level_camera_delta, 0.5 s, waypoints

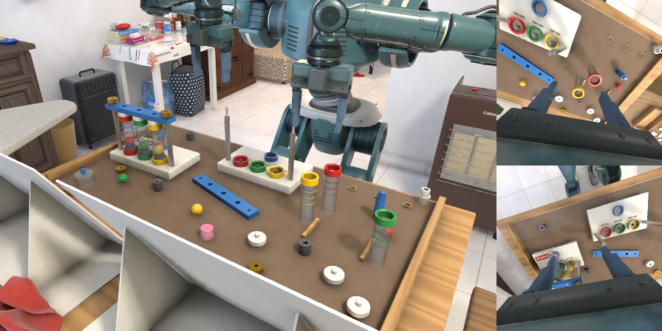R -92 276 979, 0 100 1, 81 1 -59, 80. L 139 314 753, -4 100 -7, 92 1 -40, 78. Base. Camera 526, 0 48 88, 100 0 0

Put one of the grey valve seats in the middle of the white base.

R393506366500512500457 L472592355476447504460 B500500500
